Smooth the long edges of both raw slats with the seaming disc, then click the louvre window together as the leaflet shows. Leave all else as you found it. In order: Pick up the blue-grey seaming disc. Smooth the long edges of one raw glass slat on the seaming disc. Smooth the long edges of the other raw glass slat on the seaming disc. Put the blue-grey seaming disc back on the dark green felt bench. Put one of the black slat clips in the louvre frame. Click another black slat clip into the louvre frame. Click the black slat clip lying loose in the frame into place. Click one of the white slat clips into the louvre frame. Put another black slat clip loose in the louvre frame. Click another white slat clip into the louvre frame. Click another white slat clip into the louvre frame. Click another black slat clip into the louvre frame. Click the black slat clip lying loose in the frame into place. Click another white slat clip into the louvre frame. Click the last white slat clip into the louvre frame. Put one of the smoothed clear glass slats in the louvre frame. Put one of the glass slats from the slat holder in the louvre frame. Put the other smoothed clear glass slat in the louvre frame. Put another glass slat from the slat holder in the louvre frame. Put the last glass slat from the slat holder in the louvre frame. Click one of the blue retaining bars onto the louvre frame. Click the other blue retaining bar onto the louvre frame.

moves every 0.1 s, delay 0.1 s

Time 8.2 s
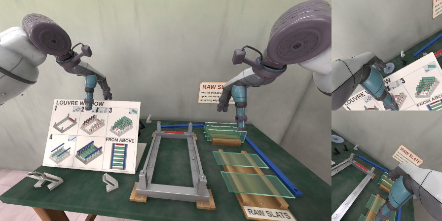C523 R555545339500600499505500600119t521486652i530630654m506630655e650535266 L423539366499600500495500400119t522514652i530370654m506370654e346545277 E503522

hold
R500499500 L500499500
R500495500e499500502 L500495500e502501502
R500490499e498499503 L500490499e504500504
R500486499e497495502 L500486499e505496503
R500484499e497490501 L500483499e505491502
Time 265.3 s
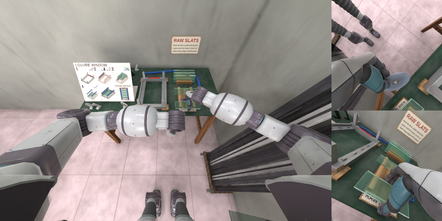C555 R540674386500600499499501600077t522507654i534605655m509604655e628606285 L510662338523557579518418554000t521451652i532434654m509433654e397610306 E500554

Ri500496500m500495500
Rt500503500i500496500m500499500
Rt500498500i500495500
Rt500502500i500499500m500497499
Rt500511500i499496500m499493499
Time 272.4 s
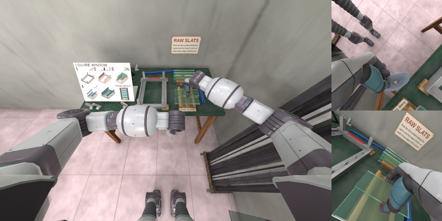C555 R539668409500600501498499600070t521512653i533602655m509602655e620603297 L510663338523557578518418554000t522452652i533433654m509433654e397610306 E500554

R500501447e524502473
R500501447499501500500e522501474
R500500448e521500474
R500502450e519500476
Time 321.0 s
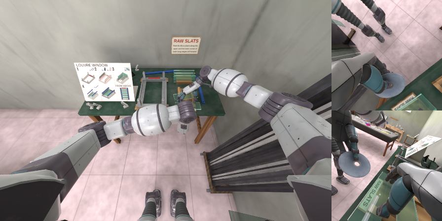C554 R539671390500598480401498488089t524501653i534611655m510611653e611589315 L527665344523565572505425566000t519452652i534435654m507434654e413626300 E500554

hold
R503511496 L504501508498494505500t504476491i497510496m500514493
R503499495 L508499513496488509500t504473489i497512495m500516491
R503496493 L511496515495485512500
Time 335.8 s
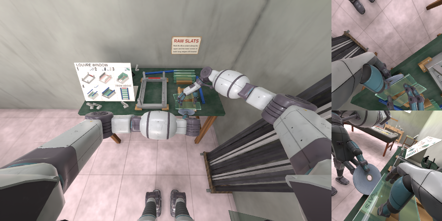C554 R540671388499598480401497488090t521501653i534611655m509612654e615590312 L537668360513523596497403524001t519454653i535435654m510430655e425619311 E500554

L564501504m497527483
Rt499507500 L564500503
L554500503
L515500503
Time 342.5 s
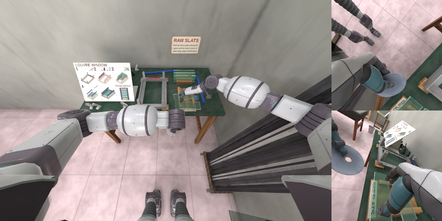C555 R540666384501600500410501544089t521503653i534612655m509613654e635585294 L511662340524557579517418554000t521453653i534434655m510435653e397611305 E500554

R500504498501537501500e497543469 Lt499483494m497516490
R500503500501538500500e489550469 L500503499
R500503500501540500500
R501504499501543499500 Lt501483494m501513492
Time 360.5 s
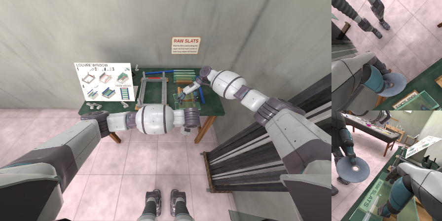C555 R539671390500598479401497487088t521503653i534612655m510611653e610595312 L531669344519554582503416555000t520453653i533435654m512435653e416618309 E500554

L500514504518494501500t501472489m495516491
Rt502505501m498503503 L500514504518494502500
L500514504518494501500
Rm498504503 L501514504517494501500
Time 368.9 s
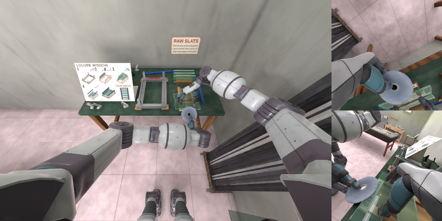C554 R539671390500598479401498488087t521504653i534611655m509612653e609595312 L540686361497507600492401507002t521457654i535433654m511437653e436629303 E500554

L436506505
L436506505
L445506504t512466487m496515491
L486505504e488496501
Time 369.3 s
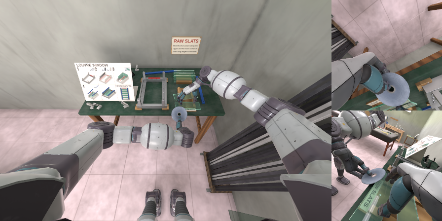C554 R539671390500598479401498488088t521503653i534611655m509611653e610596312 L517686361498508600492401507001t516456653i535433654m509436654e414626300 E500554

L529506504t514466487m498513492e529504507
L557505504m503507496e555509508
L562505504t508466486e560508505
L562505503t504466486m501510494e560505503
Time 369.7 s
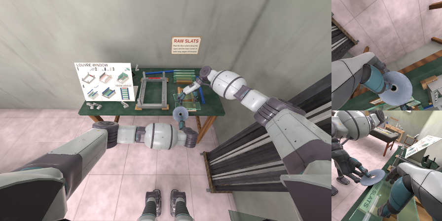C554 R539671390500598479401498488088t521503653i534611655m509611653e610595312 L533686362497507600492401507003t524457654i535432655m507436654e429628302 E500554

L552505503m500512493
L514505502
L471506503
L442506504
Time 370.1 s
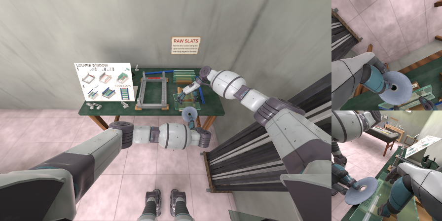C554 R539671390500598479401498488087t521503653i534611655m509612653e609596312 L542686361496507600492401507002t522457654i535432655m509436654e441629303 E500554

L436506505
L436506505
L445506505e449489497
L484506504e487496501
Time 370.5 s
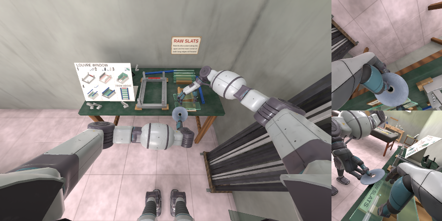C554 R539671390500598479401498488088t521503653i534611655m509611653e610596312 L519686361498508600492401507001t516456653i535432655m509436654e419627301 E500554

L528506504t512468488m499513493e529505505
L556505504e555510506
L563505505e561508505
L563505504t501466486m497514491e561506503
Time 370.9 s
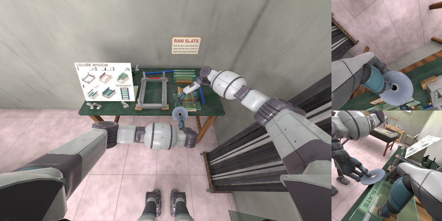C554 R539671390500598479401498488088t521502653i534611655m509610653e610596312 L529686361497507600492401507003t526458654i535431655m511437654e423627302 E500554

L554505503e553503502
L515506502t497465486
L472506503
L443506504
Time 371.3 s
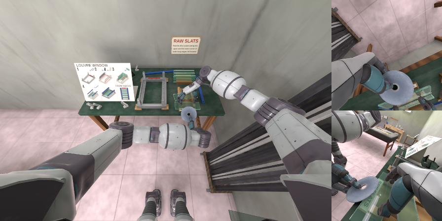C554 R538671390500598479401498488087t521504653i534611655m509612653e609595312 L539686361496507600492401507002t522457654i535432655m511437654e436629302 E500554

L437505505
L437506505t510467487m496514491
L447505504
L486505504m498513492e487495501
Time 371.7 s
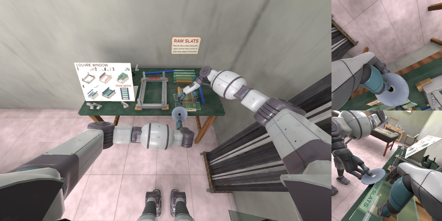C555 R539671390500598479401498488088t521502653i534611655m509611653e610596312 L517686361498508600492401508001t516456653i534433654m505436654e414626300 E500554

L529505504t512467488m502508496e529503507
L557505503e554508507
L563505503t506466487m499512493e560508505
L563505504t498465486m499511493e561506504
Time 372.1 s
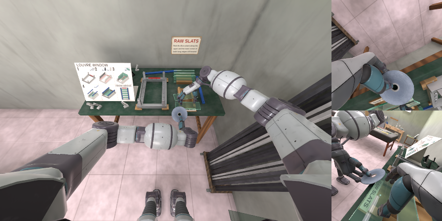C554 R539671390500598479401498488088t521502653i534611655m509610653e610596312 L532686362496507600492401506004t528458654i535432655m509436654e430628302 E500554

L558506503e556503502
L539506502
Lt495465486m499510494
hold
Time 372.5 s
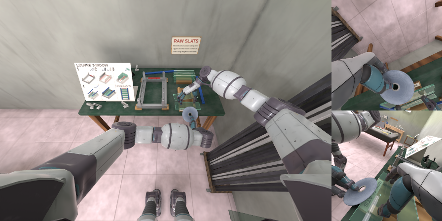C554 R539671390500598479401498488088t521503653i534611655m509611653e610596312 L548686362495507600492401506004t527458654i535432655m508437654e445630303 E500554

hold
L479505504t494465486m500509495
L455506504
L439506505
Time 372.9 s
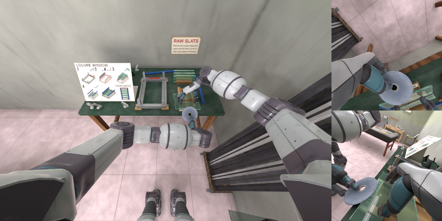C554 R539671390500598479401498488087t521503653i534611655m509612653e609595312 L539686361496507600492401507002t516456653i535432655m507436654e436629303 E500554

L437506505t506468487m500510494
L437505504
L446505504t514469489m500512493
L485505504e489496501
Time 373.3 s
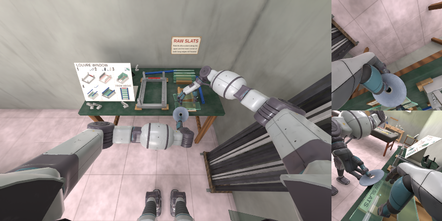C554 R539671390500598479401498488088t521503653i534611655m509611653e610595312 L517686361499508600492401508000t511455652i535432655m508435654e413626300 E500554

L528505504e530504506
L556505504t514469489i496514495m498514493e556509507
L563505504e562508505
L562505503e562506503
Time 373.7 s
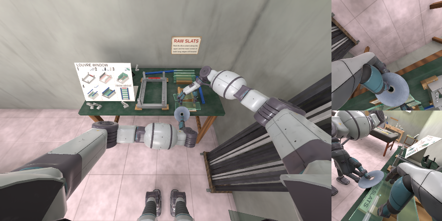C555 R539671390500598479401498488088t521502653i534611655m509610653e610596312 L530686362498507600492401507001t516456653i535433655m508436654e423627302 E500554

L552505502m500510494e553504501
L513505502
L470505503
L442506504
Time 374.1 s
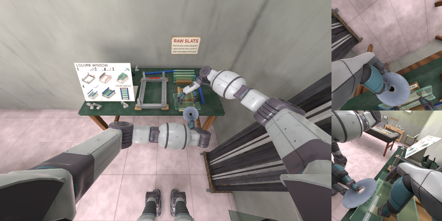C554 R538671390500598479401498488087t521504653i534611655m509612653e609595312 L540686361497508600492401507002t516457653i534433655m508436654e436629303 E500554

L436505504
L437506504t512467487
L446506504
L485506505e488496501
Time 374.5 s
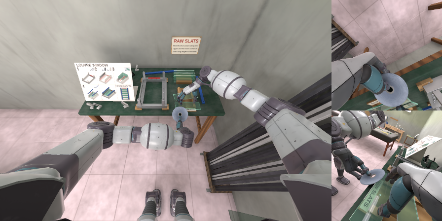C554 R539671390500598479401498488088t521503653i534611655m509611653e610596312 L517686361499508600492401508001t514456653i535433655m508436654e414626300 E500554

L528505505e530504507
L556504504e555509508
L562505504e561508505
L563506503e561506503
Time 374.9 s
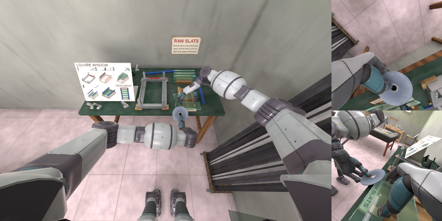C554 R539671390500598479401498488088t521502653i534611655m509610653e610596312 L532686362497507600492401507004t525458654i534432655m508437654e429628302 E500554

L560506503t500465486i496515494e559503502
L551506503496503504500
L541505504496506507500
L535505504496507509500t498465486
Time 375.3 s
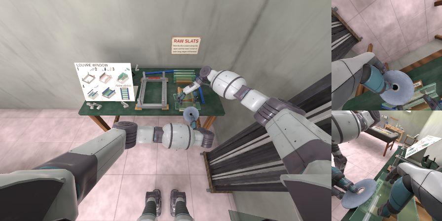C554 R539671390500598479401498488088t521502653i534611655m509610653e610596312 L553686362498506600496400506003t526459654i533432655m508437654e450629303 E500554

L528505504496507508500e524501497
L499506504496506506500t496465486e493508492
L465507504e460508495
L444506504
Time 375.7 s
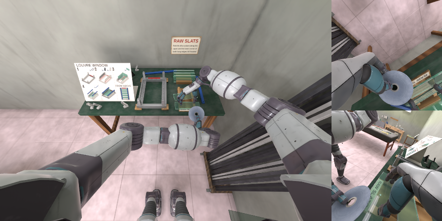C554 R539671390500598479401498488088t521503653i534611655m509611653e609596312 L555686362503507600503400507003t522458654i533433654m508438653e454630302 E500554

L439507504
L440506504t509467488
L447506504t513468488
L485505505
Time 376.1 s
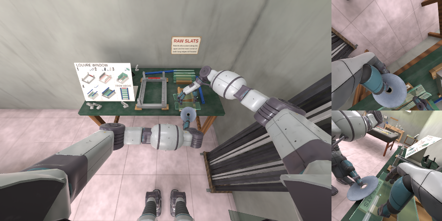C554 R539671390500598479401498488088t521503653i534611655m509611653e610595312 L531686361506508600503400507001t512456653i533433654m508436654e426629301 E500554

L527505505
L554504504
L560505505
L560505504
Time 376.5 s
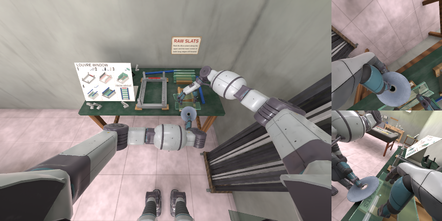C554 R539671390500598479401498488088t521502653i534611655m509610653e610596312 L543686362505507600503400507003t521458654i533432655m508437654e436631301 E500554

L552505503t501465487e554504492
L515506503e514509488
L473506503e471509492
L444507504e445504499
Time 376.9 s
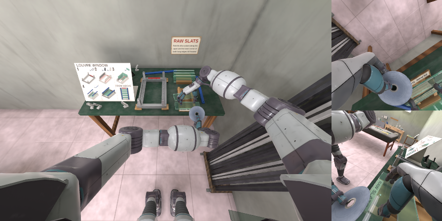C554 R539671390500598479401498488088t521503653i534611655m509611653e609595312 L555686362504507600503400507003t521458654i533433654m508437653e453633298 E500554

L438506504
L439506505
L448505505t512467488
L485505505
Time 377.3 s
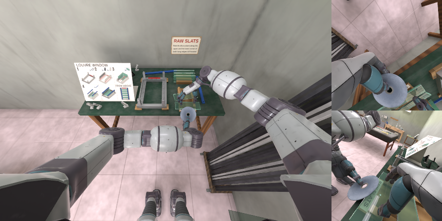C554 R539671390500598479401498488088t521502653i534611655m509611653e610595312 L531686361506508600503400507001t513456653i533433654m508437654e426633296 E500554

L526505505
L553505504t513467487
L560505505
L561506503
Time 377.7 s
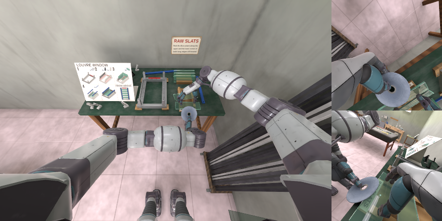C554 R539671390500598479401498488088t521502653i534611655m510610653e610595312 L546686362505507600503400507002t519458654i533433654m508437653e441634297 E500554

L552505503
L513505503
L471505504t503465486m500508495
L444507505e446498505
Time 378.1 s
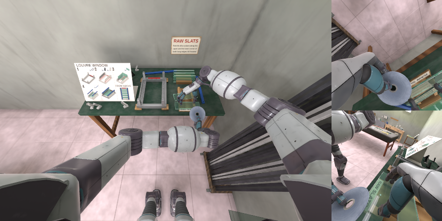C554 R539671390500598479401498488087t521503653i534611655m509612653e609595312 L553686362505507600503400507001t518457653i533433654m508437653e448635297 E500554

L438507504e442496503
L438506505t512467488m499511494e442495500
L443505505e448494497
L462505505e467496498
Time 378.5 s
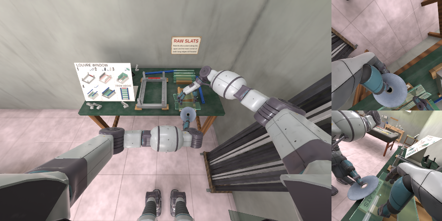C554 R539671390500598479401498488088t521503653i534611655m510611653e610595312 L531686361507508599503400507001t514456653i534433654m509436653e425633296 E500554

L483505505t514467487m498512493e488498499
Le501500500
hold
L502505504t515467488
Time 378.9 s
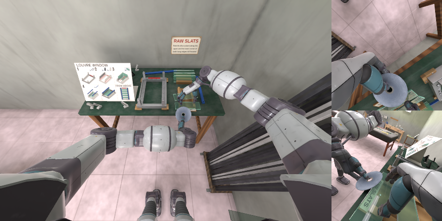C554 R539671390500598479401498488088t521503653i534611655m510611653e610596312 L527686361507507600504400507001t514456653i534433654m509436653e421632296 E500554

L520506504
L542506505
L557505505
L560504505
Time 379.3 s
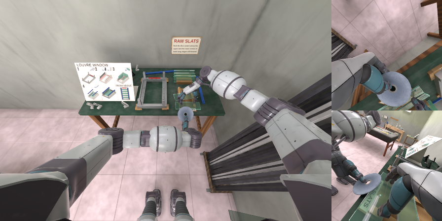C554 R539671390500598479401498488088t521502653i534611655m510610653e610596312 L541686362505507600503400506002t521457654i533433654m509437653e436634297 E500554

L559505504
L550505503
L513505503t503465487m498511494
L471506503
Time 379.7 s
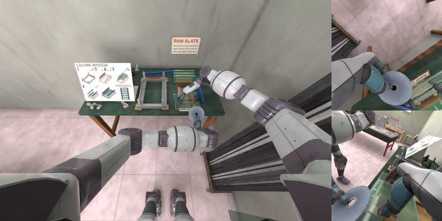C554 R539671390500598479401498488088t521503653i534611655m510611653e609596312 L558686362504507600503400507002t524458654i533433654m509437653e453634297 E500554

L444506505
L438506505t508466487i498513495m499509495e441497504
L438506506e442494502
L447506505t512466487m500509495
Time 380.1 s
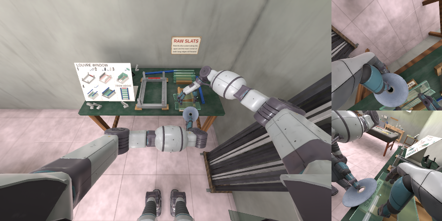C554 R539671390500598479401498488088t521502653i534611655m509610653e610596312 L536686361506507600503400507001t516457654i535433654m507437653e431633297 E500554

L485505505
L527506505
L554505504
L560504505
